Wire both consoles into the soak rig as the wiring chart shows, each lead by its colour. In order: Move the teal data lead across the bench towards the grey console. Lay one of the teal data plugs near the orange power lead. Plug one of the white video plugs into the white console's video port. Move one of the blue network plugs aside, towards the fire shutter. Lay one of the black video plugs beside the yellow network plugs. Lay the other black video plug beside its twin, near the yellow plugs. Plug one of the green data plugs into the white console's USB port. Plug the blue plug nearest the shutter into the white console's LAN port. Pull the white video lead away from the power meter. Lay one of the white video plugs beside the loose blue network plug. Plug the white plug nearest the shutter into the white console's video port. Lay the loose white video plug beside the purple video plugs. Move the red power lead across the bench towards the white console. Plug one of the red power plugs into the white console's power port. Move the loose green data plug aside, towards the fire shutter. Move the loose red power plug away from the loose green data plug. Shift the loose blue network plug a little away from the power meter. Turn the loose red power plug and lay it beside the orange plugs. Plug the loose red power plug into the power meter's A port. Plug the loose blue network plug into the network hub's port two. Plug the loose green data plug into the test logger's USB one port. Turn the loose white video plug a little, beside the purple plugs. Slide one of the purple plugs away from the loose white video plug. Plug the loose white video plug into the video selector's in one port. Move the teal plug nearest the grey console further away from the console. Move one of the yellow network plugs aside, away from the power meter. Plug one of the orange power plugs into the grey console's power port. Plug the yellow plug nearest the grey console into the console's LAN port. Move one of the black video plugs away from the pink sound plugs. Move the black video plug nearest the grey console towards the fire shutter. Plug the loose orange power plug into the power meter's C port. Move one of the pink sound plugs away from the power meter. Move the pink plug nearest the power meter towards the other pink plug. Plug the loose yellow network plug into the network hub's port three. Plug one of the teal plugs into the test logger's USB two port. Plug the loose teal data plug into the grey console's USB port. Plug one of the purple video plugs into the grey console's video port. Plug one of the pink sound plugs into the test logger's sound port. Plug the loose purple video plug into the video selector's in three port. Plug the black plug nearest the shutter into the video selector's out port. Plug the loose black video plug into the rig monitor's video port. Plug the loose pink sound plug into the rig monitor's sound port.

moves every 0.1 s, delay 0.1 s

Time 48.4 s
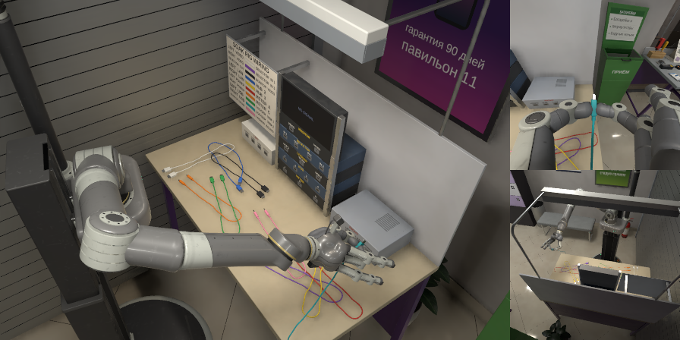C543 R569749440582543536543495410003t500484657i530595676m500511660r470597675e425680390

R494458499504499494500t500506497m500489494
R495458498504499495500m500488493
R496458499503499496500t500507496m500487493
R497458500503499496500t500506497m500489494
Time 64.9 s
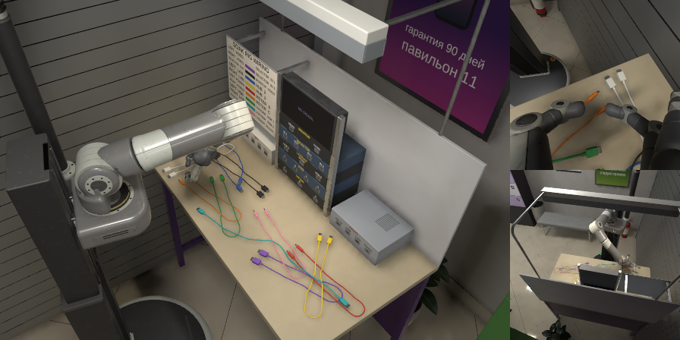C543 R429814585441581506489485598031t500472657i530624657m500526660r470625657e483693505

R486500517499483504500
R485500517499483504500
R484500517498482503500
R482500517498482503500
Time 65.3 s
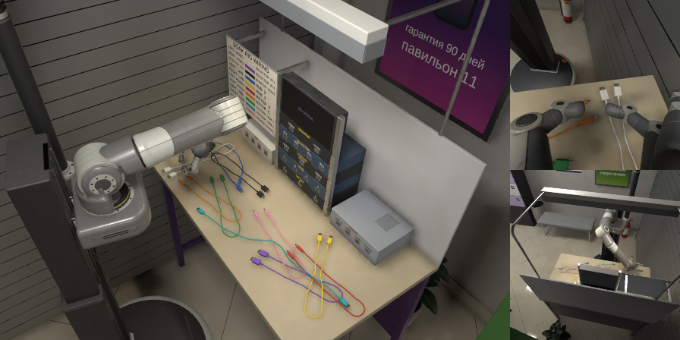C543 R423814591438577488464485592031t500472657i530624657m500526660r470625657e478700520

R481500517498482503500
R481501517498482503500
R480502516498482502500
R481503515497482502500
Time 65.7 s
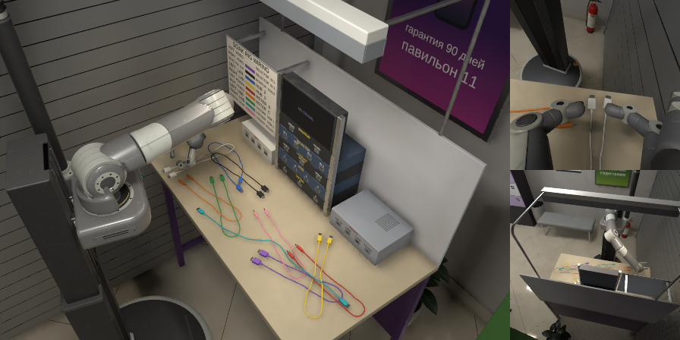C543 R415814599440573468440486579031t500472657i530624657m500526660r470625657e467706538

R482506514497482502500
R484514514497485502500
R485520512498488501500
R489524508499492500500
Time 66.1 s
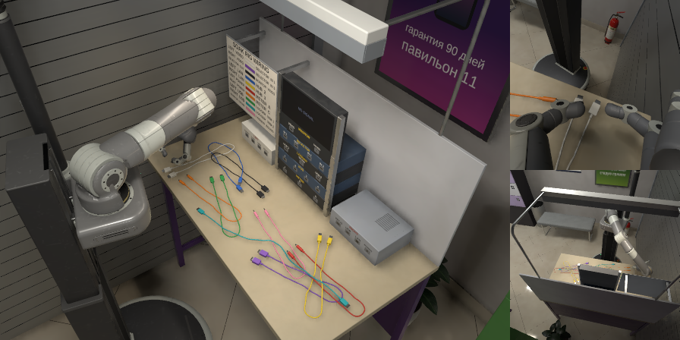C543 R407819605448570451423486562031t500472657i530624657m500526660r470625657e450715554

R494523504
R499515501
R500505500
hold
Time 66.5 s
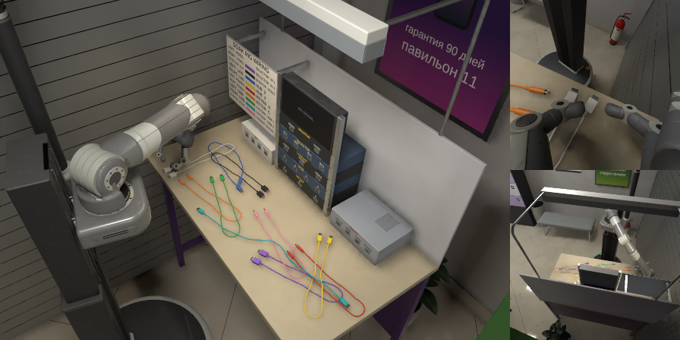C543 R405826606450569448420487559031t500472657i530624657m500526660r470625657e440725559

hold
R505499499500501500500
R510499498500502500500
R507503499500502500500
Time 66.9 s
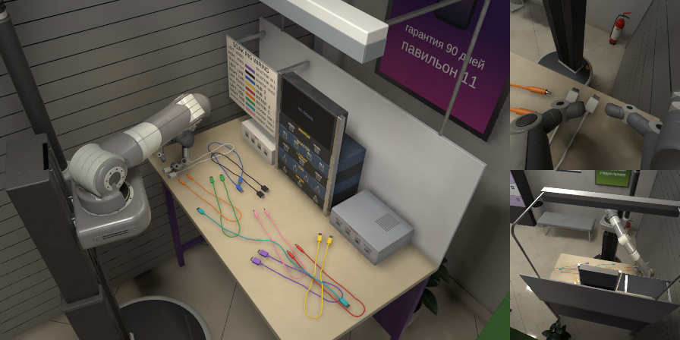C543 R406826606450569448421487559031t500472657i530624657m500526660r470625657e441725559

R503507499
R500511500
R501511501
R501509500
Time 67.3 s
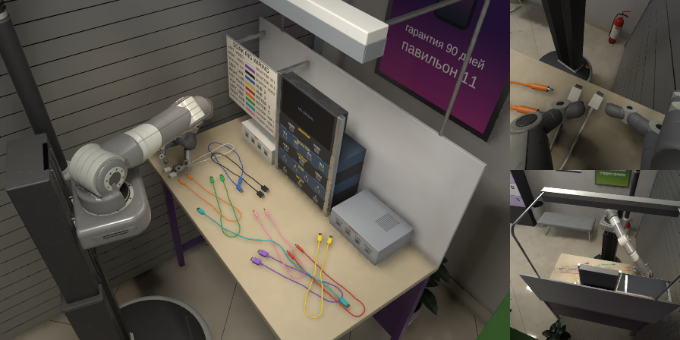C543 R407830606449569449421487560031t500472657i530624657m500526660r470625657e441727558

R500506500
hold
R500502499t500500501
hold
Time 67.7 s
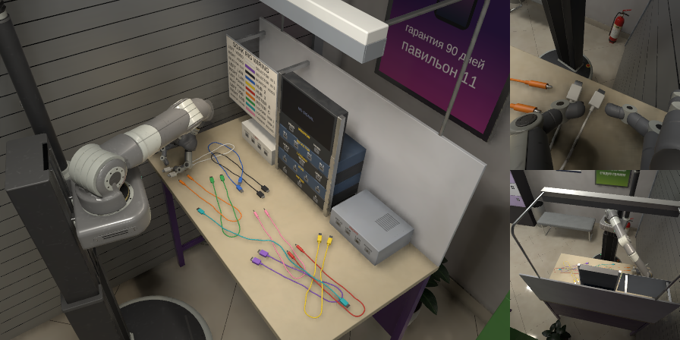C543 R408831606449569449421487560031t500472657i530624657m500526660r470625657e439729559

R500502499
Rt500504501m500496500
Rm500495500
Rt500504500
Rt500504500m500495500
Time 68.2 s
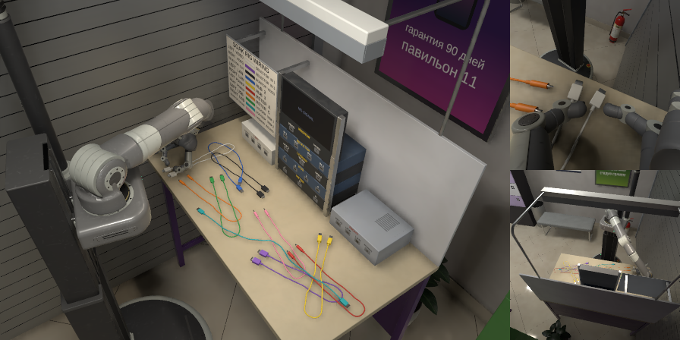C543 R408831606450570449421488560025t500475658i530624657m500523660r470625657e439729559

Rm500495500
Rt500504500m500495500
Rt500504500m500495500
Rt500504500m500495500
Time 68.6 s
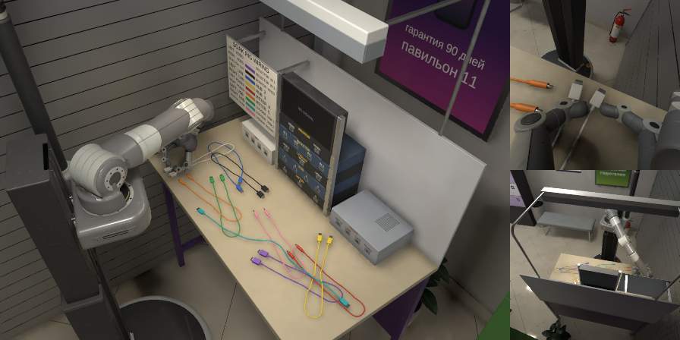C543 R408831606450570449421487560016t500477658i530624657m500517660r470625657e439729559

Rt500504500m500495500
Rt500500499m500499500
Rt500503498i500498502m500496498r500497503
Rt500504498i500493506m500494497r500493506
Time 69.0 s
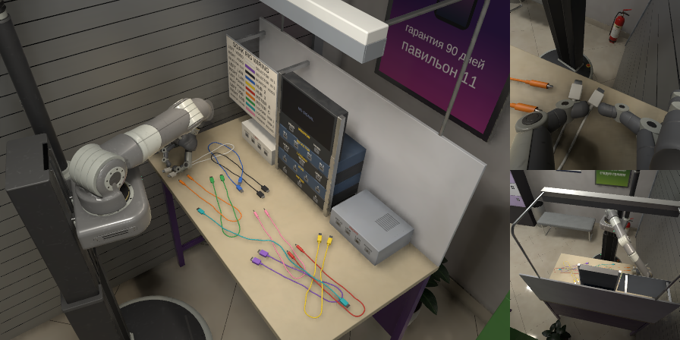C543 R408831606449570449421487560013t500478658i530624657m500515660r470625657e439729559

R499502499i500493506r500493506
Ri500492506r500492506
Ri500492506r500492506
Ri500492506r500492506
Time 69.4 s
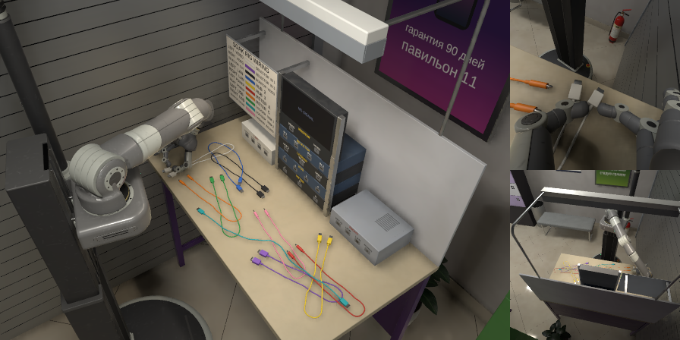C543 R408831606449570449422487560012t500478658i530616664m500514660r470619662e439729559

Ri500492505r500492506
hold
Ri500499501m500498499r500495504
R500501499t500498499i500508495m500504500r500500499
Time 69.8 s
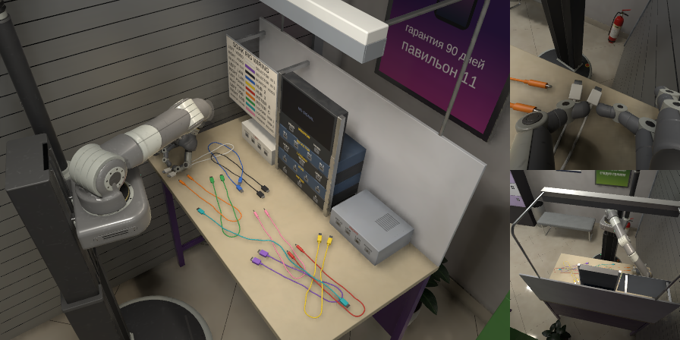C543 R408831606449570450422486561009t500480658i530607670m500512659r470617664e440729559

Rt500494500i500514490m500511501r500503498
R500500500t500492500i500514489m500514501r500504496
R500497500500500500500t500492501i500508493m500510501r500506495
R500495500t500493501i500505495r500505495
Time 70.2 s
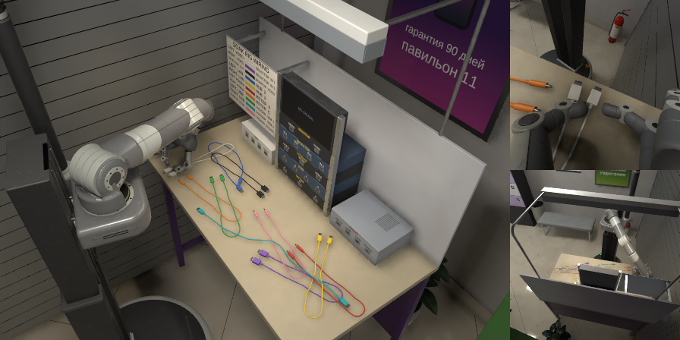C543 R408831607449569449421486560025t500475657i530622660m500523660r470620662e440729559

R500490499i500503497r500504497e507494497
R500485500t500499500r500505496
R500486500t500501500
R500493499i500505496r500502498
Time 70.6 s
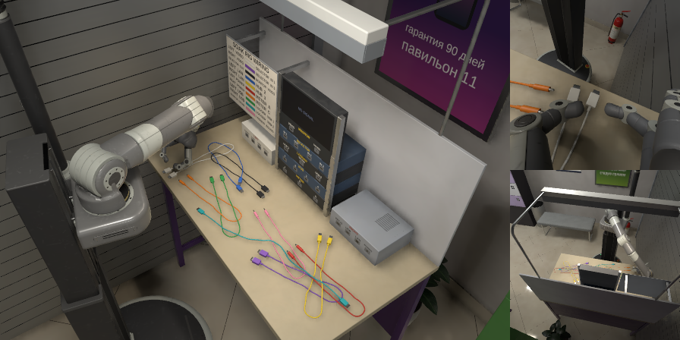C543 R408826607449570450422486560032t500470658i530621660m500526660r470623658e442726558

R500498500
Ri500503497r500502498
hold
R499503498500497500500
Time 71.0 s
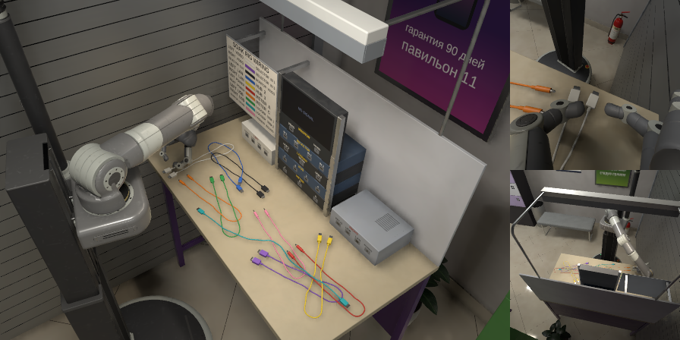C543 R408825607449569450422486560031t500471658i530625657m500526660r470623659e443725558

R498508496499490499500
R498512496499488499500
R499513498
R502511499
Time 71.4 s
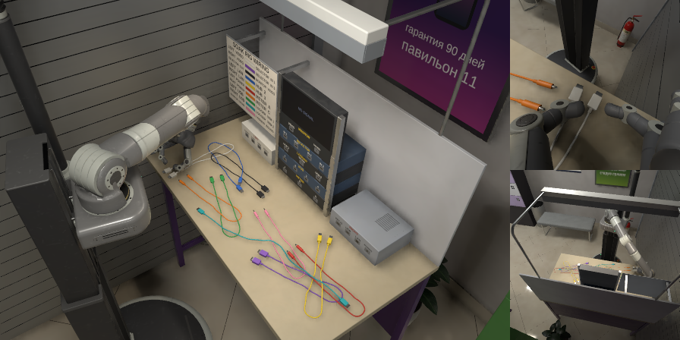C543 R407829605456569443415487551031t500472658i530625656m500526660r470623659e437728561

R502507500
R500505500
hold
hold
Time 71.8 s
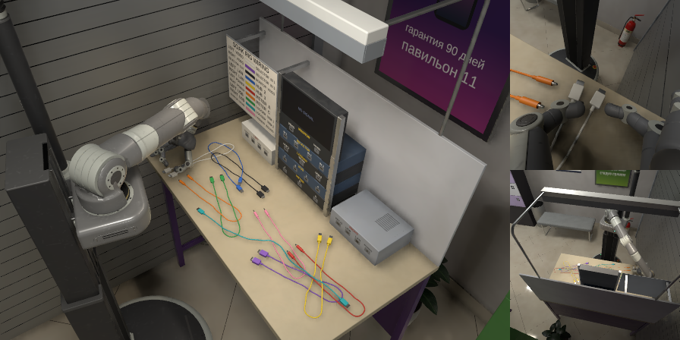C543 R408831605456569443415487551030t500472657i530625656m500526660r470623659e434731561

R499502499t500500501r500502498
hold
Rr500503497
Rm500499500
Rt500504501m500495500r500502498
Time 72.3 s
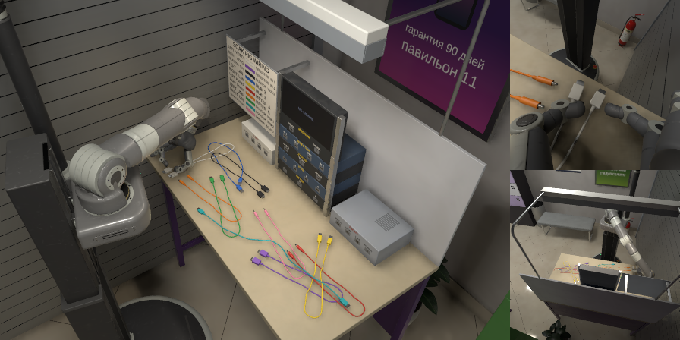C543 R408831605456570443415488551030t500472657i530625656m500526660r470623659e435731561

R499503499
Rt500504500m500495500
Rt500504500m500495500
Rm500495500
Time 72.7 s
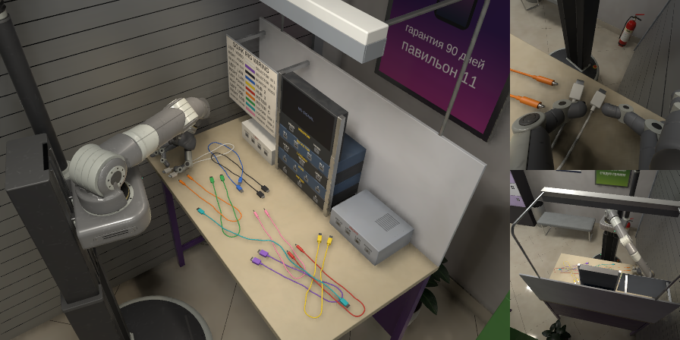C543 R408832605456570443415488551022t500475658i530625656m500520660r470623659e435731561

Rt500503500m500495500
Rt500504500m500495500
Rm500495500
Rt500504500m500495500
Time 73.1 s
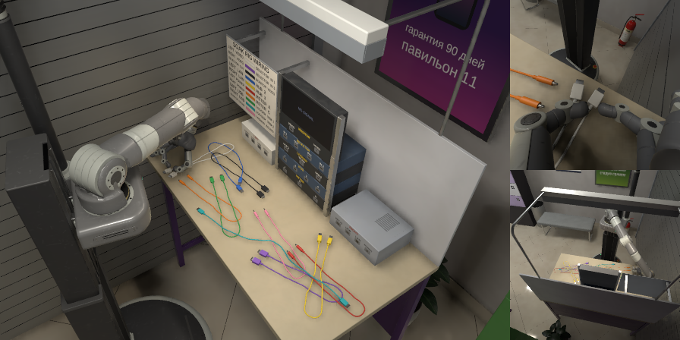C543 R408832605456570443415487551013t500478657i530625656m500514660r470623659e435731561

Rt500504500m500500499
Rt500501500m500499499
Rt500502499i500497503m500495498r500501499
Rt500502499i500493506m500493498r500497503
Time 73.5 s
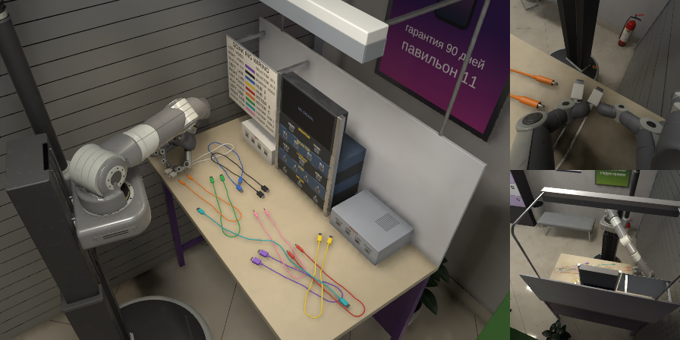C543 R408832605456570443415487551011t500480658i530625657m500514660r470622659e435731561

Ri500493506r500493505
Rt500503499i500492506m500494497r500492506
Ri500492506r500492506
Ri500492506r500492506
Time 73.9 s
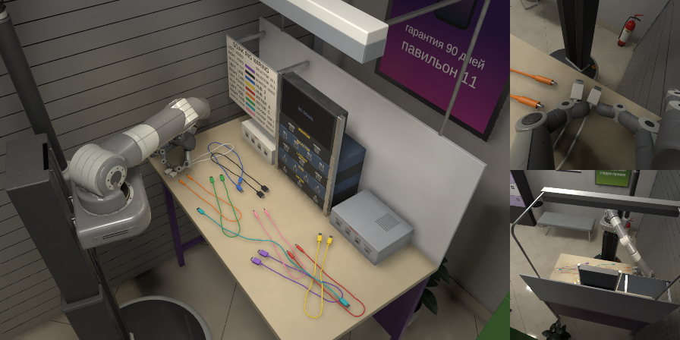C543 R408832605455570444415487551009t500479658i530616664m500512660r470620661e435731561

Ri500492505m500495498
Ri500492505r500495504
Rt500502499i500497502m500497498r500495504
R500502499t500498500i500508495m500505500r500499500
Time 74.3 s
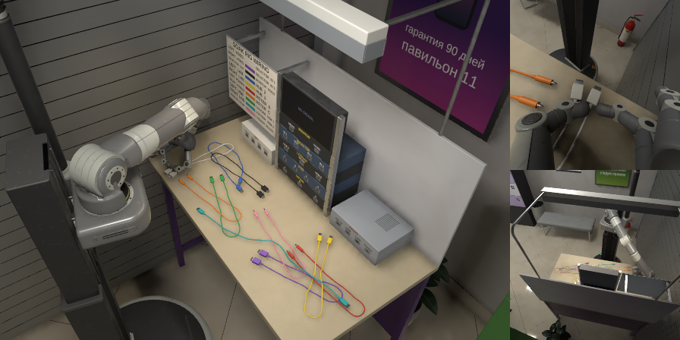C543 R408832605455570444415486551009t500479658i530607670m500511660r470619662e435731561

R500501499t500494500i500516489m500512500r500504497
R500500500t500492500m500514501r500505496
R500498500500501500500t500492501i500510492r500506495
R500495499500501500500t500493501r500503498
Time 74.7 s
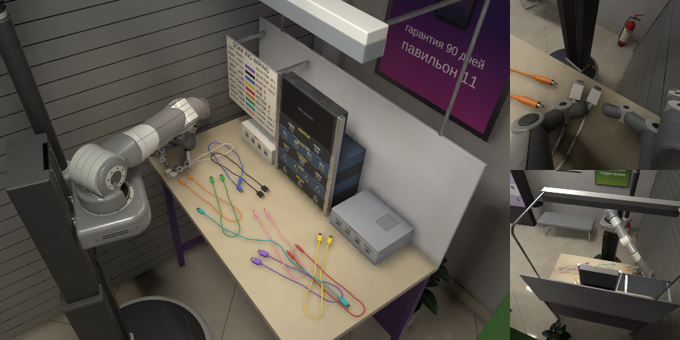C543 R408831605455570444415487551025t500475657i530621661m500523660r470623658e435731561

R500489499t500495501r500501499
R499484500t500498501i500501499
R500486500t500501500
hold
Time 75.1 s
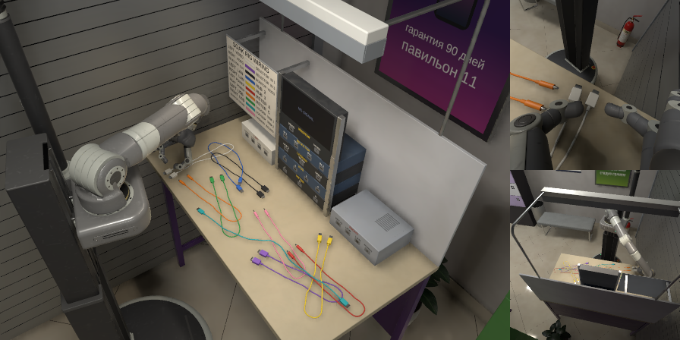C543 R408826605455570444415487551033t500470658i530624658m500526660r470625657e437726560

R500499500
Rt500501500i500502498
hold
R500503497500496500500
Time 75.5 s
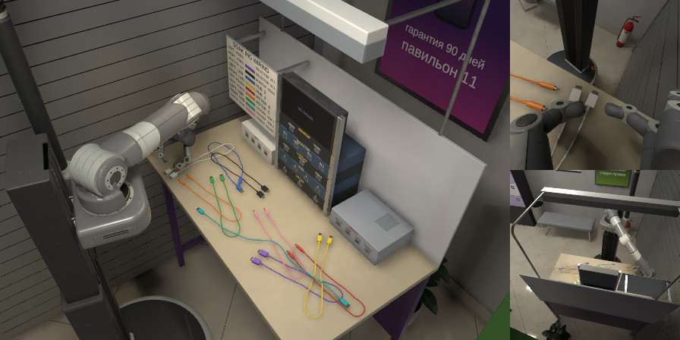C543 R408826605455570444415487551031t500471658i530623659m500526660r470625657e438725560

R500508494500490500500
R499511495499490500500
R501512499
R501511500500499500500
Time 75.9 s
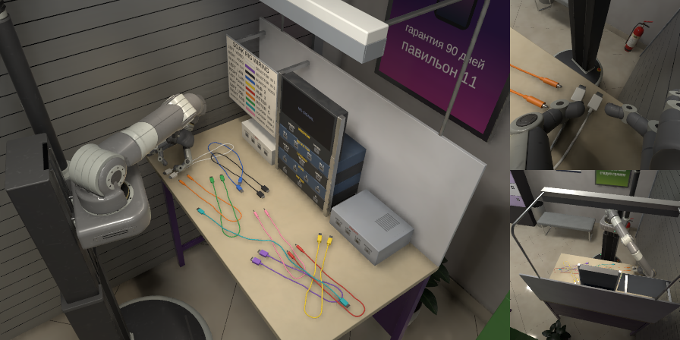C543 R408829604462569439410487542031t500472658i530623659m500526660r470625657e433728562

R501507500
R500504499
hold
hold
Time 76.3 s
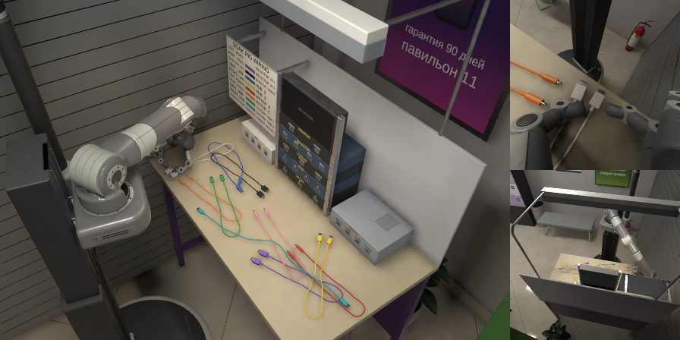C543 R408831604462569439410487542030t500472657i530623659m500526660r470625657e431731563

Rt500504501i500502498m500495500
R500503500
Rm500495500
R499502499t500503501m500495500
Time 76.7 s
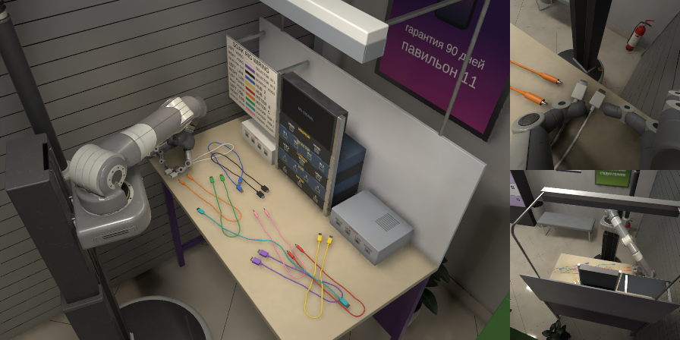C543 R409832604462569439410487542024t500475657i530622659m500522660r470625657e431731563

Rt500503501m500495500
Rt500503500m500495500
Rt500504500m500495500
Rt500504500m500495500
